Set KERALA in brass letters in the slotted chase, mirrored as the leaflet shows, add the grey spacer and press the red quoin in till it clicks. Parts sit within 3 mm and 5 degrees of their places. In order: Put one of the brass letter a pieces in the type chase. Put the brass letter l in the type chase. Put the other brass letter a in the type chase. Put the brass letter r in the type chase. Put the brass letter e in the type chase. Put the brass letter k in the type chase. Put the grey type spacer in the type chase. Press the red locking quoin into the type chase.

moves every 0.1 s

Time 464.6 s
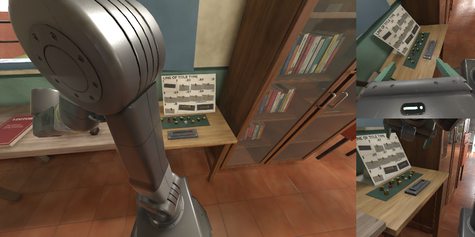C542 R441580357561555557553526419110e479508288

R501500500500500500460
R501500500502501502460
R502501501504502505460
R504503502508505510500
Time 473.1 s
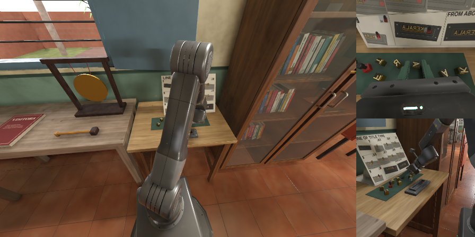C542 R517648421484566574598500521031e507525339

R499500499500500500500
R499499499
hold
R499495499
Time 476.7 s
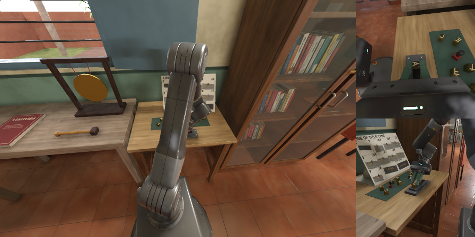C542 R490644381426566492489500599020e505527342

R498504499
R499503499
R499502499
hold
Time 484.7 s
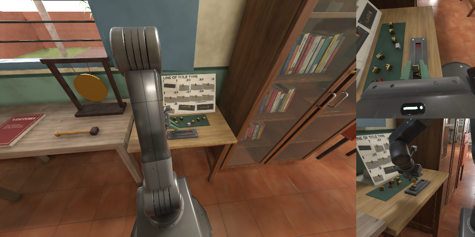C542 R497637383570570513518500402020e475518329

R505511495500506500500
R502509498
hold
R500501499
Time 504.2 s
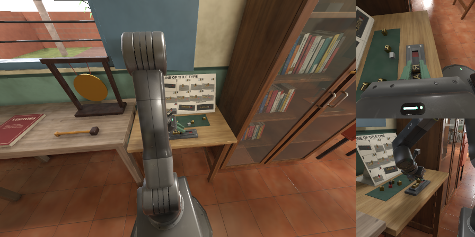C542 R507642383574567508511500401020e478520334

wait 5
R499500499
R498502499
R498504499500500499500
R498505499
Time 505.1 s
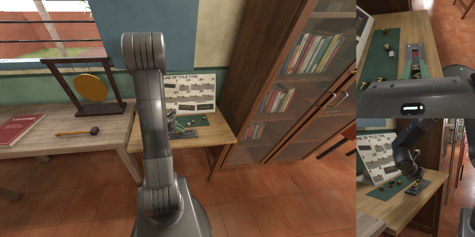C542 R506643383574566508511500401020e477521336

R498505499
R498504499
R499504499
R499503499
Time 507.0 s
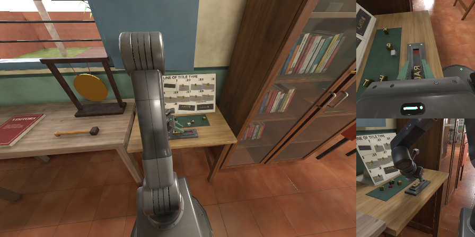C542 R504640384574566509513500401031e476520333

R473486520500487500500
R462491529500483501500
R454497535500480501500
R450502538500479501500
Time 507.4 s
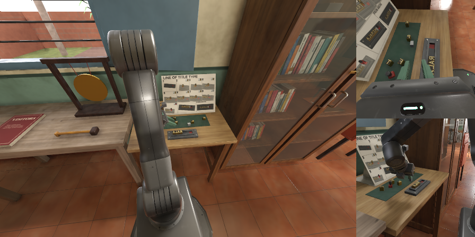C542 R489636395569567526536500407031e471519332

R449506538500479501500
R453510535500482500500
R459513530500485500500
R471512522500489501500
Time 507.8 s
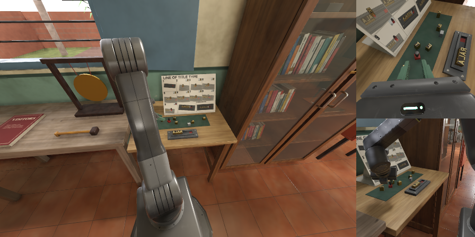C542 R469640410560567543559499420031e462524338

R483509513501493501500
R492505506501496501500
hold
hold
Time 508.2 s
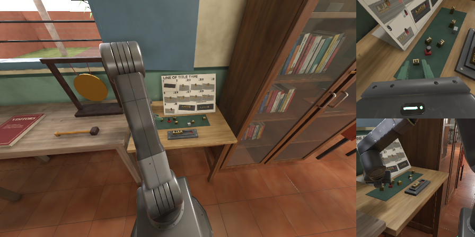C542 R464643414556567548565500424031e460526340

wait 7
R501499500
hold
hold
hold
R505505503
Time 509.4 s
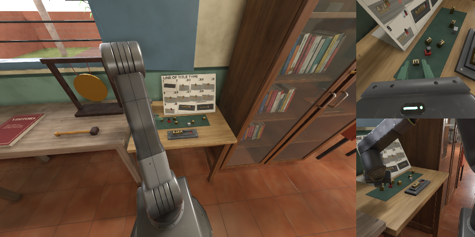C542 R464643414556568548565500424031e460526340

R510510506500501500500
R511512508
R509509507
R507506504
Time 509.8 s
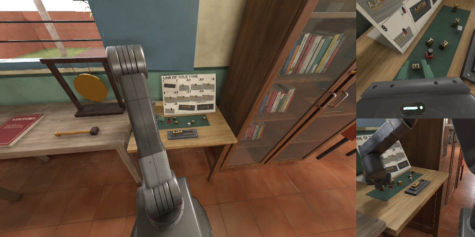C542 R468648418557568547564500423031e461529345

R504504502
hold
R501500500
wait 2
R500499499500500500483
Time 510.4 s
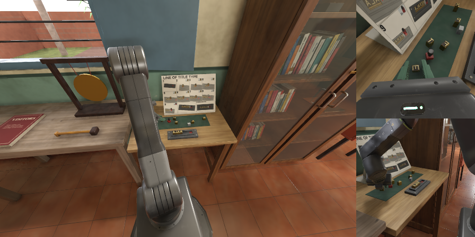C542 R469649418557568547564500423031e461529346

hold
hold
hold
R500498500
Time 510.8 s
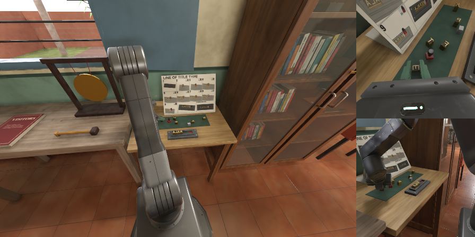C542 R469648418557568547564500423020e461529346

R500494500
R501489499
R503482497500501500500
R506477494500502500500
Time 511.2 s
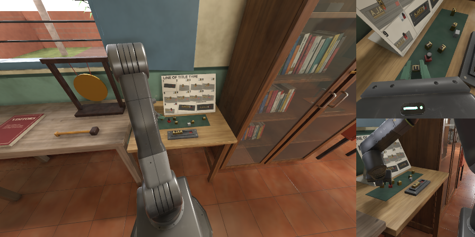C542 R470643418557568547563500423020e462527343

R515476487500505500500
R527480477500509500500
R539487467500514500500
R547494459500518499500
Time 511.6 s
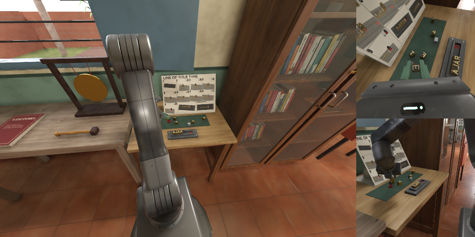C542 R483636407563568537550500414020e469521335

R552498456500520499500
R553499455500522499500
R549501458500521500500
R541504463500519500500
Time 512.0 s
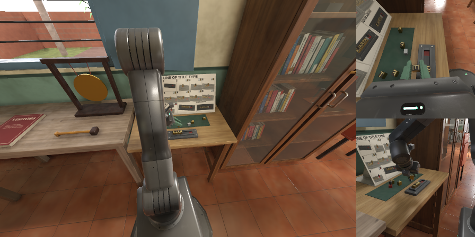C542 R502636391571567519526500403020e477518330

R529508473500514500500
R518511484500509499500
R508512493500505499500
R502510498
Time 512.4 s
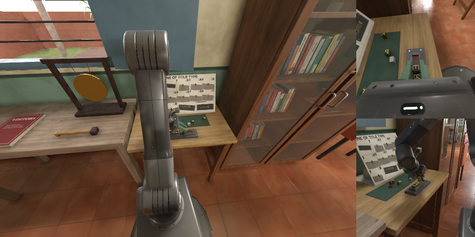C542 R511641383574567508510500401020e480519333

hold
R500501499
hold
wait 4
R499500499
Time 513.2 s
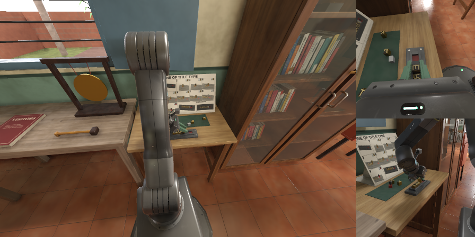C542 R511642383574567508510500401020e480520334

R499503499500499501500
R498505499
R498505500
R498505500
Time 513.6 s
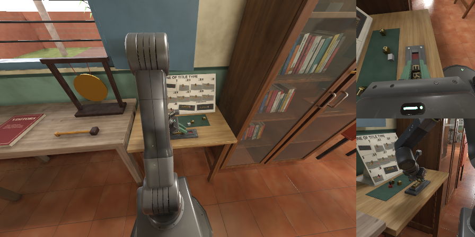C542 R510644383573568508511500401020e479521336

R499504499
R499503499
R499503499
R499502499
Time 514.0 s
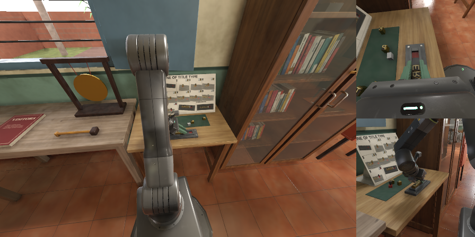C542 R510646383573568509511500401020e479521338

R499501499
hold
hold
R500500499500500500511
hold
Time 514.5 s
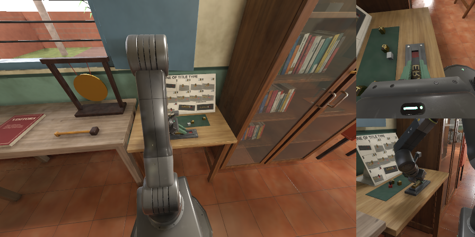C542 R510646383573567509511500401023e479522338

hold
hold
R500498500
R500494500
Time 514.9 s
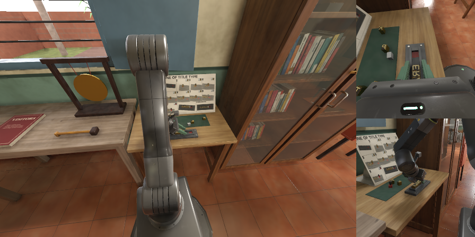C542 R510646383573567508511500401031e479522338

R500489499
R501483500499498499500
R503481502497494498500
R506483504495487497500
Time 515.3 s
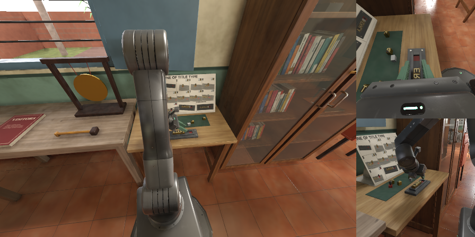C542 R510639384574566511518497402031e479519332

R509487507494480495500
R513493510492473493500
R517497513490468493500
R521499516491466495500
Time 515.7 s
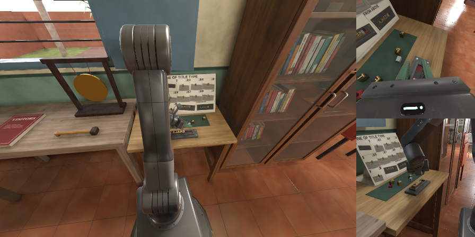C542 R517636389570563533555482419031e481516327

R524499519494466498500
R526500521498469504500
R527500522503475510500
R525499520508483515500
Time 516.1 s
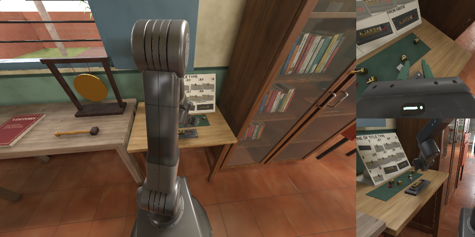C542 R528637399546567558585487448031e490514320

R522499517511490519500
R519499515512493520500
R519498515511491519500
R520498517510487515500
